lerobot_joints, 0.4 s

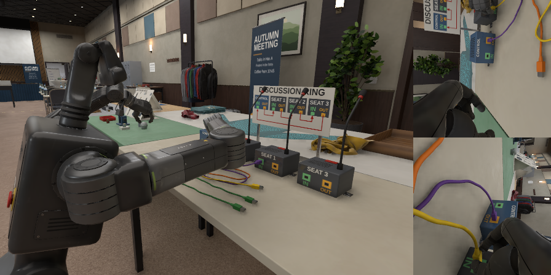R joints 110 2 -91 64 71 -40 -34, 713 138 43, 72 -4 -70, 2 100 -3, 2, tips 17 35 124, 16 58 126, 6 45 63, -10 44 55, -22 42 51. L joints 130 90 -80 128 69 -83 -6, 465 441 161, 30 60 -75, -90 45 0, 19, tips 15 -23 124, 16 -71 125, 6 -43 74, -10 -40 66, -22 -39 60. Torso joints 109. Base. Camera 15 -660 365, 58 77 -24, 80 -60 0
{"right_j1.pos": 110.2, "right_j2.pos": 2.4, "right_j3.pos": -90.6, "right_j4.pos": 64.0, "right_j5.pos": 71.3, "right_j6.pos": -39.6, "right_j7.pos": -33.8, "right_grip.pos": 2, "right_thumb_x.pos": 16.8, "right_thumb_y.pos": 34.5, "right_thumb_z.pos": 123.6, "right_index_x.pos": 16.1, "right_index_y.pos": 57.8, "right_index_z.pos": 125.8, "right_middle_x.pos": 6.3, "right_middle_y.pos": 44.7, "right_middle_z.pos": 62.8, "right_ring_x.pos": -10.1, "right_ring_y.pos": 43.5, "right_ring_z.pos": 55.3, "right_little_x.pos": -21.9, "right_little_y.pos": 41.6, "right_little_z.pos": 50.5, "left_j1.pos": 130.3, "left_j2.pos": 89.7, "left_j3.pos": -79.9, "left_j4.pos": 127.9, "left_j5.pos": 68.7, "left_j6.pos": -83.3, "left_j7.pos": -5.6, "left_grip.pos": 20, "left_thumb_x.pos": 14.9, "left_thumb_y.pos": -23.1, "left_thumb_z.pos": 124.1, "left_index_x.pos": 15.5, "left_index_y.pos": -70.8, "left_index_z.pos": 125.1, "left_middle_x.pos": 6.0, "left_middle_y.pos": -43.4, "left_middle_z.pos": 74.3, "left_ring_x.pos": -9.8, "left_ring_y.pos": -40.2, "left_ring_z.pos": 65.8, "left_little_x.pos": -21.6, "left_little_y.pos": -38.9, "left_little_z.pos": 59.6, "t1.pos": 109.4, "forward.pos": 0.0, "left.pos": 0.0, "turn_left.pos": 0.0}

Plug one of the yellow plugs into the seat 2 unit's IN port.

{"right_j1.pos": 110.5, "right_j2.pos": 3.4, "right_j3.pos": -91.0, "right_j4.pos": 67.1, "right_j5.pos": 68.5, "right_j6.pos": -40.2, "right_j7.pos": -30.3, "right_grip.pos": 0, "right_thumb_x.pos": 14.6, "right_thumb_y.pos": 59.9, "right_thumb_z.pos": 112.5, "right_index_x.pos": 21.6, "right_index_y.pos": 28.1, "right_index_z.pos": 109.8, "right_middle_x.pos": 6.3, "right_middle_y.pos": 44.7, "right_middle_z.pos": 62.8, "right_ring_x.pos": -10.3, "right_ring_y.pos": 43.8, "right_ring_z.pos": 54.9, "right_little_x.pos": -21.5, "right_little_y.pos": 41.6, "right_little_z.pos": 50.5, "left_j1.pos": 130.3, "left_j2.pos": 89.9, "left_j3.pos": -79.8, "left_j4.pos": 128.0, "left_j5.pos": 68.8, "left_j6.pos": -83.3, "left_j7.pos": -5.7, "left_grip.pos": 20, "left_thumb_x.pos": 15.2, "left_thumb_y.pos": -22.7, "left_thumb_z.pos": 124.0, "left_index_x.pos": 15.1, "left_index_y.pos": -70.8, "left_index_z.pos": 125.1, "left_middle_x.pos": 5.7, "left_middle_y.pos": -43.7, "left_middle_z.pos": 73.8, "left_ring_x.pos": -9.9, "left_ring_y.pos": -40.3, "left_ring_z.pos": 65.3, "left_little_x.pos": -21.0, "left_little_y.pos": -39.5, "left_little_z.pos": 58.8, "t1.pos": 109.4, "forward.pos": 0.1, "left.pos": 0.0, "turn_left.pos": 0.0}
